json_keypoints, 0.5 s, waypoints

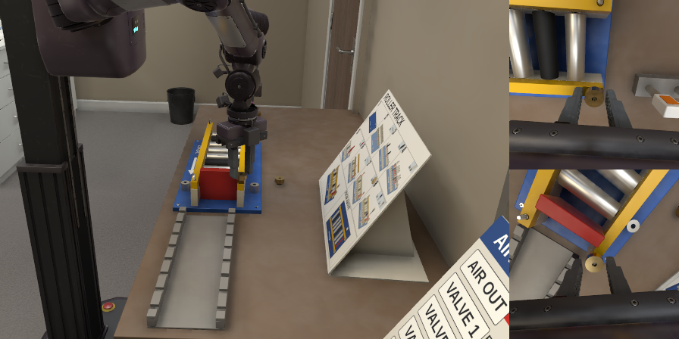R 387 -137 91, 0 0 -100, 77 63 0, 32. L 387 259 81, 0 0 -100, 3 100 0, 32. Base. Camera 415 -1182 573, 0 91 -42, 100 1 3
{"right": {"points": [386.8, -137.0, 211.2, 366.5, -153.8, 91.2, 407.1, -120.7, 91.1]}, "left": {"points": [387.5, 259.1, 200.7, 388.1, 285.0, 80.7, 386.6, 233.1, 80.7]}, "base": [0.0, 0.0, 0.000]}

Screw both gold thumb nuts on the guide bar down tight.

{"right": {"points": [387.2, -136.8, 210.5, 374.2, -159.7, 90.5, 399.6, -113.9, 90.4]}, "left": {"points": [387.3, 258.5, 200.3, 378.1, 282.6, 80.3, 395.8, 233.8, 80.3]}, "base": [-0.2, 0.0, 0.000]}
